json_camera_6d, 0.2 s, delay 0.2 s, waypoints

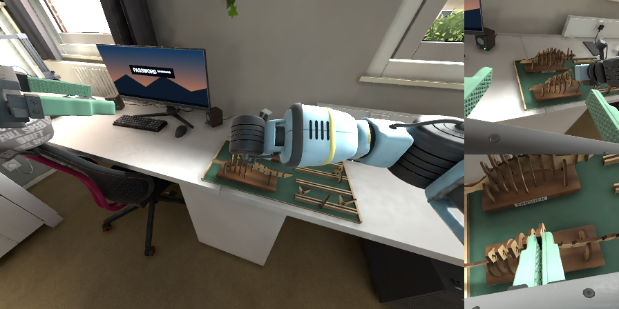R 76 -5 515, 22 15 96, 95 21 -25, 4. L -238 -96 263, 60 -18 78, 76 43 -49, 110. Base. Camera 1181, 0 -76 -65
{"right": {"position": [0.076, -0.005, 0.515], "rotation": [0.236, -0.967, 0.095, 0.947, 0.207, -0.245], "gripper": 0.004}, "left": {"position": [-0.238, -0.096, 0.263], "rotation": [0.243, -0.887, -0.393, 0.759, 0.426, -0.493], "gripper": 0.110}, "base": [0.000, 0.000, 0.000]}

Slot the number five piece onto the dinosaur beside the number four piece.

{"right": {"position": [0.076, 0.011, 0.530], "rotation": [0.234, -0.968, 0.093, 0.948, 0.206, -0.242], "gripper": 0.000}, "left": {"position": [-0.237, -0.096, 0.263], "rotation": [0.243, -0.887, -0.392, 0.759, 0.426, -0.493], "gripper": 0.110}, "base": [0.000, 0.000, 0.000]}
